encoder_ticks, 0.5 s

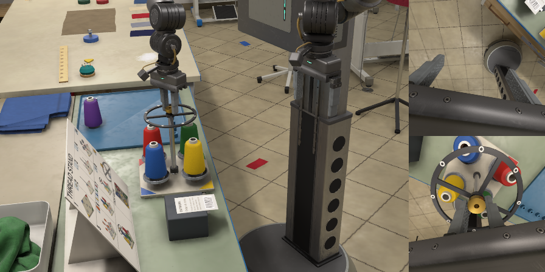R joints 99 0 -111 90 -68 9 -17, 498 -13 247, -1 0 -100, 30 -95 0, 29. L joints -14 124 11 125 -65 24 138, 366 478 412, 0 0 -100, 0 -100 0, 110. Torso joints 897. Base. Camera 1231 1393 984, -46 -76 -47, -85 53 -3
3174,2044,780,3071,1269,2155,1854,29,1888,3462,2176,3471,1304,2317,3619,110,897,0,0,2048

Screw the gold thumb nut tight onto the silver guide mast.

3166,2046,793,3068,1254,2143,2578,0,1887,3462,2176,3471,1304,2317,3618,110,898,0,0,2048
